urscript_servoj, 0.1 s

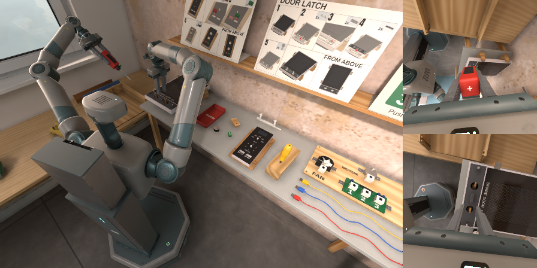R joints 142 8 -116 86 -37 79 -10, 533 42 1013, 2 7 -100, 95 -32 0, 35. L joints 140 52 -119 59 -25 106 -70, 569 396 1134, -1 -70 -72, 100 -2 0, 42. Torso joints 445. Base. Camera -307 -513 1654, 65 23 -72, 33 -94 0
servoj([2.4729, 0.1359, -2.0271, 1.4948, -0.6378, 1.3751, -0.1703]) # right
rq_move(185) # right
servoj([2.4457, 0.9109, -2.0775, 1.0337, -0.4328, 1.8489, -1.2283]) # left
rq_move(172) # left
set_torso([0.445])
set_base([0.000, 0.000, 0.0000])

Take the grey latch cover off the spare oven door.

servoj([2.4404, 0.0290, -2.0674, 1.4029, -0.6283, 1.4033, -0.1470]) # right
servoj([2.4432, 0.9154, -2.0739, 1.0286, -0.4279, 1.8551, -1.2299]) # left
rq_move(192) # left
set_base([0.000, 0.000, 0.0002])
